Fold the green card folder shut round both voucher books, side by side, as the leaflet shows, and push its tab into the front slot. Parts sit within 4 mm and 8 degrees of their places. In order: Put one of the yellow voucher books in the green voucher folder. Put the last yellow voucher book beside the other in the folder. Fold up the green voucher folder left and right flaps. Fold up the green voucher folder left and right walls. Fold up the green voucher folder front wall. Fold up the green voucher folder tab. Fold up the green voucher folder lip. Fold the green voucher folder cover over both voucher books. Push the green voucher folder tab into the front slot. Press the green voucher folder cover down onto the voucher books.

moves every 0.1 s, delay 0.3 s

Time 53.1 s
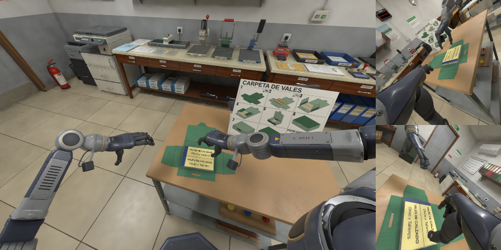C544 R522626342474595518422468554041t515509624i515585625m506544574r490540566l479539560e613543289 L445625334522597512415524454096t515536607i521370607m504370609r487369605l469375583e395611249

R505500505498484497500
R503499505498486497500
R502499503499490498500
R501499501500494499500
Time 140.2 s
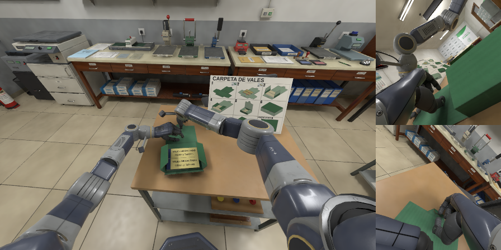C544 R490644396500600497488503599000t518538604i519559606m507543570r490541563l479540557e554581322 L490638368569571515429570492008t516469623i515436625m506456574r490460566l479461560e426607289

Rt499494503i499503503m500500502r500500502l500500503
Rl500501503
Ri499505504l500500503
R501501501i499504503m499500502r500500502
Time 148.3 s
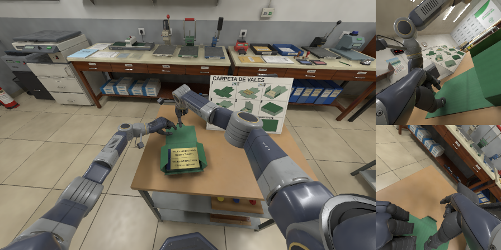C544 R489635400502599485488515598072t515488623i515606624m506543574r490541565l479539559e543574323 L480637380561574528433567469012t515472624i516434625m506456574r490460566l479461560e421608285

hold
hold
hold
Lt498519501
hold
hold
Lt498519501
hold
Lt498519501
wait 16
Lt498518502
hold
hold
hold
hold
hold
hold
hold
hold
hold
hold
hold
Lt498519501
hold
hold
hold
hold
hold
hold
hold
hold
hold
Lt498518501
hold
Lt498518502
hold
hold
hold
hold
R500500499t500508502i500492502
Rt500516502i500483502
R501501499t500515501i500484501
R501502499500501500500t500510500i500489500
R501502499t500509500i500489500
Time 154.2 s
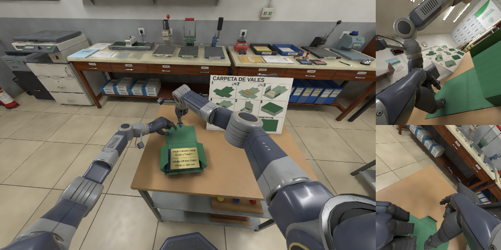C544 R489635400502599485488515598060t515496625i515596626m506543574r490541565l479539559e543574323 L480637380561574528433567469012t515472624i516434625m506456574r490460566l479461560e422608285

R501502499t500511500i500488500
R501503499t500510500i500489500
R501504499t500509500i500488500
R501505499t500509500i500488500
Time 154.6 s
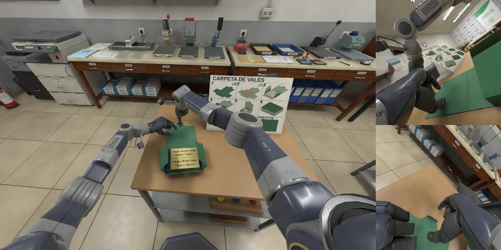C544 R489636400502599485489515598037t515510625i515580626m506543574r490541565l479539559e543575322 L480637380561574528433567469012t515472624i516434625m506456574r490460566l479461560e422608285

R501507499t500509500i500494500
R500506499t500510500i500495500
R500504499t501510498i502488497m500500499
R500502499500501500500t500503499i500498499m500500501
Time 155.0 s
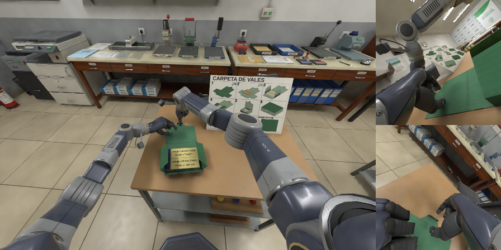C544 R489639400502599485489515598019t515522625i515567626m506543574r490541565l479539559e543576322 L480637380561574528433567469012t515472624i516434625m506456574r490460566l479461560e422608285

Rt499501500i499502500m500500501
hold
R501500500
hold
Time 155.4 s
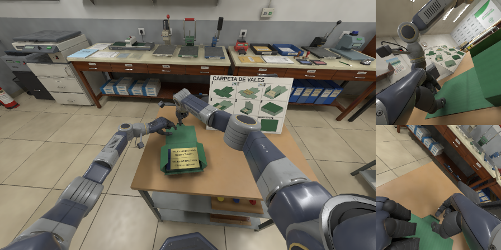C544 R489640400502599485490515598010t515529624i516562625m506543575r490541565l479539559e542576322 L480637380561574528433567469012t515472624i516434625m506456574r490460566l479461560e422608285

hold
Rt500505500i500497501
Rt500506500i500496501
Rt500506500i500495500
Rt500505500i501492500 Lt499518501
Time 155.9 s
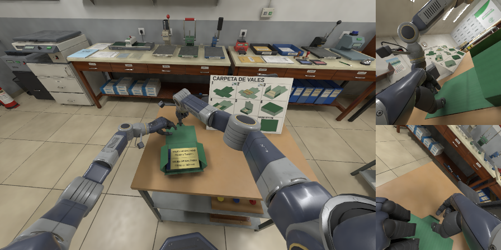C544 R489640400502599485490515598009t515530625i515563625m506543575r490541565l479539559e542576322 L480637380561574528433567469012t515472624i516434625m506456574r490460566l479461560e422608285

Rt500505500i501493500
Rt500505500i501493499
Rt500505500i501495499
Rt501502499i501495499
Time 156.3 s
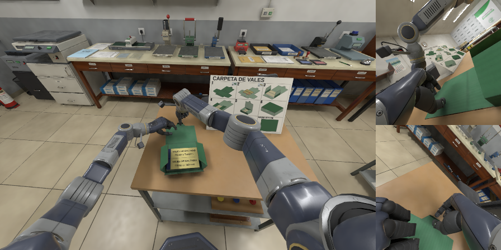C544 R489640400502599485490515598000t515537625i516556626m506543575r490541565l479539559e542576322 L480637380561574528433567469012t515472624i516434625m506456574r490460566l479461560e422608285

Rt501507497i502490497m500500498r500500499l500500499
Rt501512495i502485494m500500497r500500497l500500497
Rt501514495i502484494m500500497l501500497
Ri503485494m500500497r500500497 Lt498518502
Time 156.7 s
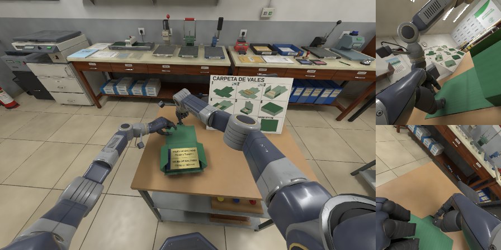C544 R489640400502599485490515598000t515539624i517553626m506543574r490541565l479539559e542576322 L480637380561574528433567469012t515472624i516434625m506456574r490460566l479461560e422608285

Rm500500497r500500497l501501498
Rm500500497l500500498
Rm500500497r500500497l500500498
Rm500500497l500500498
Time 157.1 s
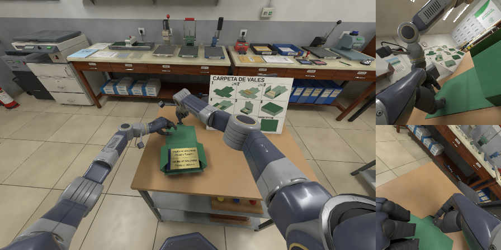C544 R489640400502599485490515598000t515540624i518552626m506544570r490541561l479540556e542576322 L480637380561574528433567469012t515472624i516434625m506456574r490460566l479461560e422608285

Rm500500497r500501497l500501498
hold
R500499498503500501500m500500497l500501498e508498501 Lt498517501
R500498496506500501500
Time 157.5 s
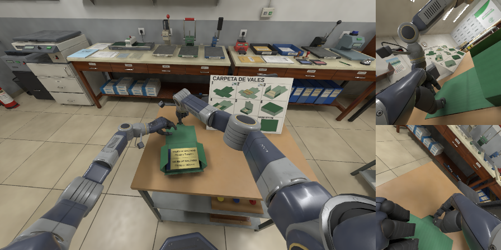C544 R490640400502599485490515598000t516541624i518552626m506544566r490541558l479540553e542576322 L480637380561574528433567469012t515472624i516434625m506456574r490460566l479461560e421608285

R500497495510499501500m500501498r500501499l500501499
R500497493514499501500
R500496492517500502500 Lt497517502
R501497491518500502500
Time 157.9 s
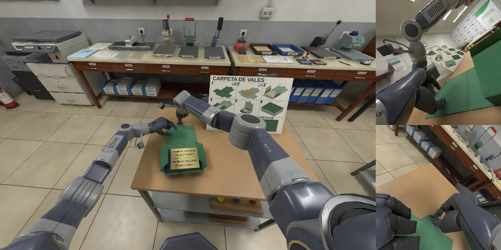C544 R490639400501600497490503599000t516541624i518553626m506544563r490542556l478541551e549577322 L480637380561574528433567469012t515472623i516434625m506456574r490460566l479461560e422608285

R501498491518500502500
R500498491518500502500
R500499491518499502500t501511496i501483493r499501499
R500500491518499502500e511514493 Lt497517502
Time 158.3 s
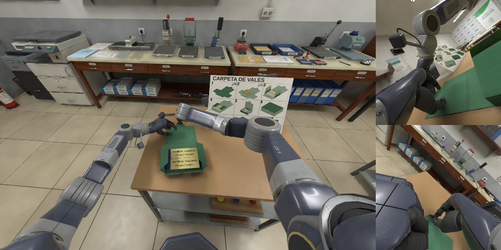C544 R490638398498598521490479597000t516541624i518553626m506545563r490542556l478542551e561580321 L480637380561574528433567469012t515472624i516434625m506456574r490460566l479461560e422608285

R501501491518500502500e507515493
R501502491518500502500e505518492
R501502491517500502500e502519492
R501503491516500502500e500517492
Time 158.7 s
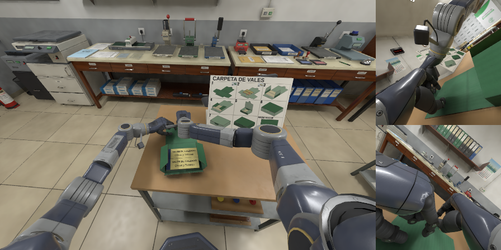C544 R490637396495588547491452587000t515541624i516553626m506545563r490543556l478542551e566586318 L480637380561574528433567469012t515472624i516434625m506456574r490460566l479461560e422608285

R501503493512500501500
R500503496508500500500
R500503498504500500500
hold
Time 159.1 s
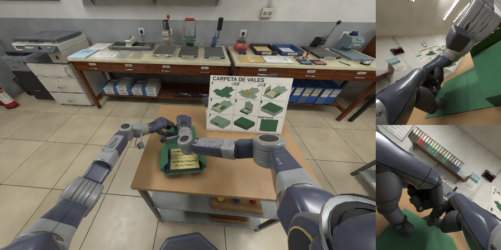C544 R490637393493573567492432573000t515541624i516553626m506545563r490543556l478542551e567593315 L480637380561574528433567469012t515472624i516434625m506456574r490460566l479461560e422608285

hold
R500500500500500500500
hold
hold
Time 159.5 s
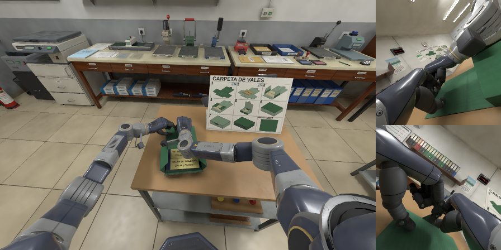C544 R490637393492572569493430571000t515541624i516553626m506545563r490543556l478542551e567594315 L480637380561574528433567469012t515472624i516434625m506456574r490460566l479461560e422608285

hold
R500500500
hold
hold
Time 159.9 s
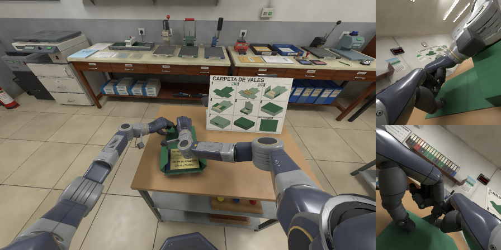C544 R490637393492572569493430571000t515541624i516553626m506545563r490543556l478542551e567594314 L480637380561574528433567469012t515472624i516434625m506456574r490460566l479461560e422608285

hold
R500500499i503485494
R500501498499500500500t501505498i501493497
R500501498498500499500t499500500i499500500
R499500498497500499500t499498500i499501500
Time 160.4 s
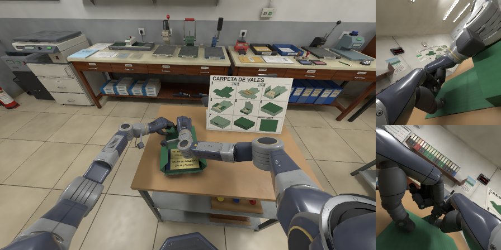C544 R490637393492572569493430571000t515541624i517553626m506545563r490543556l478542551e567594314 L480637380561574528433567469012t515472624i516434625m506456574r490460566l479461560e422608285

R500498498496500500500t500497500i500501500
R501497499495500500500t500496500i500502499 Lt497517502
R501497500495500499500t500491500i498509499m500500502r500498502l500499502
R500497500495500499500t500489500i498513499m500500504r500499504l500499503
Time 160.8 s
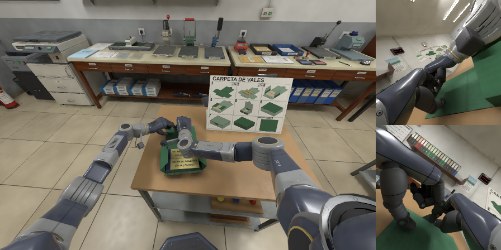C544 R490637392493575566492433574000t515539624i516555626m506545563r490543556l478542551e567593315 L480637380561574528433567469012t515472624i516434625m506456574r490460566l479461560e422608285

R500496501493500499500i499510500m500497506r501497505l501498506
R500495504490500499500m500499507r500499506
R500495505487500499500t500498500r500500504l500500503
R500495506485500498500m500501504r500501503l500500502e494480510
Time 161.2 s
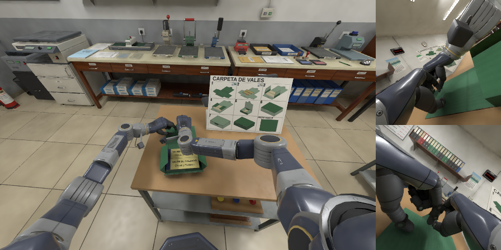C544 R490637392493579560492439579011t515529624i515565625m506544566r490541559l478541553e568591316 L480637380561574528433567469012t515472624i516434625m506456574r490460566l479461560e422608285

R499495507484500498500r500500502
R499495508483500498500m500500502r500500502l501500501
R499497507483500498500l501500501
R499499506483500498500r500500501 Lt497518501
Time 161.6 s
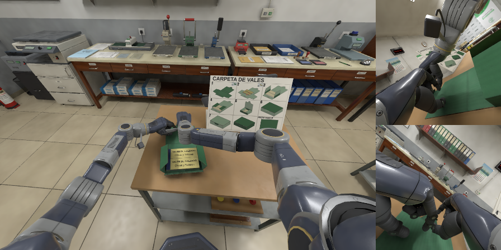C544 R490635395496591540490460591015t515526624i515568626m506543573r490541564l478540558e566583319 L480637380561574528433567469012t515472624i516434625m506456574r490460566l479461560e422608285

R500501506483500499500
R500502507483500499500
R499503506483500498500
R499504505485500498500
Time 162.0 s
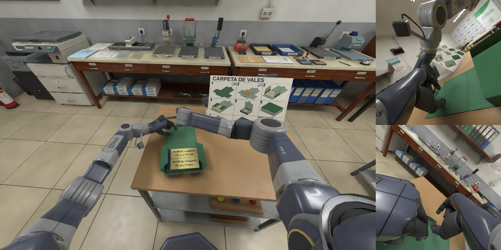C544 R490634397498598518490482598015t515526624i515568626m506543574r490541566l479539559e561577322 L480637380561574528433567469012t515472624i516434625m506456574r490460566l479461560e422608285

R499505503487500499500
R500507501491500499500
R500508499495500499500
R501507499498500500500
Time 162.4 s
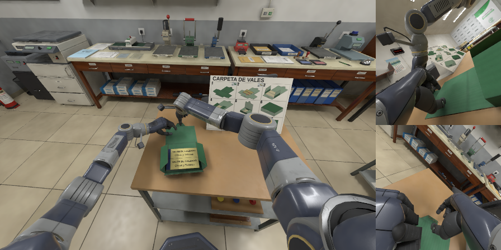C544 R490636398501600494490506599015t515526624i515568626m506543574r490540566l479539559e550576323 L480637380561574528433567469012t515472624i516434625m506456574r490460566l479461560e422608285

R501504499
R501502499
hold
hold
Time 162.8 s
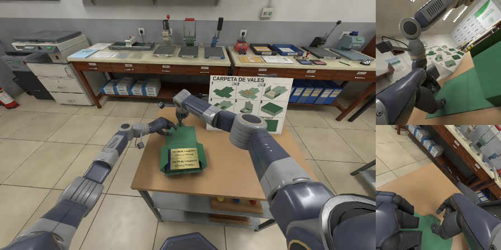C544 R490639398501599486489514598015t515526624i515568626m506543574r490540566l479539559e547576322 L480637380561574528433567469012t515472624i516434625m506456574r490460566l479461560e422608285

hold
R500500499
R500501497499500500500
R500501495e500497501
R500500494
R501499493501500500500i500499500
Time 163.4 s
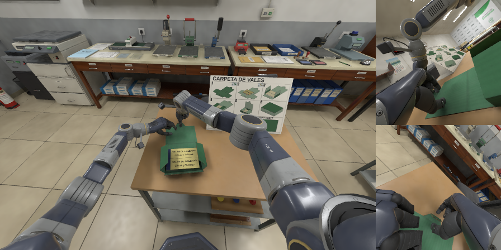C544 R489640398501599486490514599015t515526624i515568626m506543574r490540566l479539559e547577322 L480637380561574528433567469012t515472624i516434625m506456574r490460566l479461560e422608285

R501498493502500500500
R501497493502500500500
R501496493503500500500
R501497492504500500500
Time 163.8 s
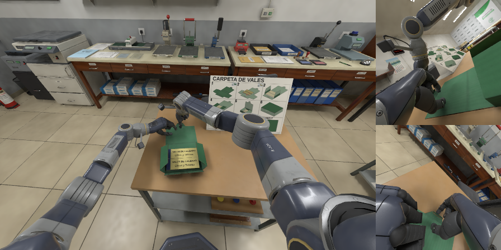C544 R490640395501599488490513599015t515526624i515569626m506543574r490540566l479539559e551576323 L480637380561574528433567469012t515472624i516434625m506456574r490460566l479461560e422608285

R501498492504500500500
R501498491505500501500i500497499
R501499491505500501500
R501501491505500500500i500495499
